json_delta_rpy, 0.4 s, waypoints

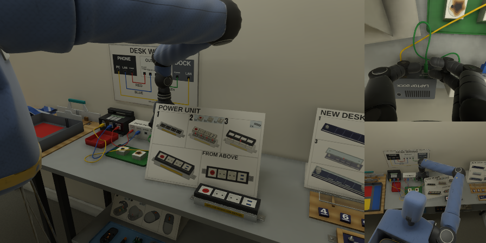R 724 211 73, 1 1 -100, -40 92 0, 17, tips 0 -20 158, 15 19 160, -15 19 160. Base. Camera 109 -699 593, 57 73 -38, 79 -62 0

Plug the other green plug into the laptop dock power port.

{"arm": {"position": {"x": -20.9, "y": 27.1, "z": 28.8}, "rotation": {"roll": -0.5, "pitch": 0.5, "yaw": 0.0}, "grip": 0.16, "thumb": {"thumb_x": 0.0, "thumb_y": -4.0, "thumb_z": 0.0}, "index": {"index_x": 0.0, "index_y": 4.0, "index_z": 0.0}, "middle": {"middle_x": 0.0, "middle_y": 4.0, "middle_z": 0.0}}, "base": {"forward": 0.1, "left": 0.0, "turn_left": 0.0}}
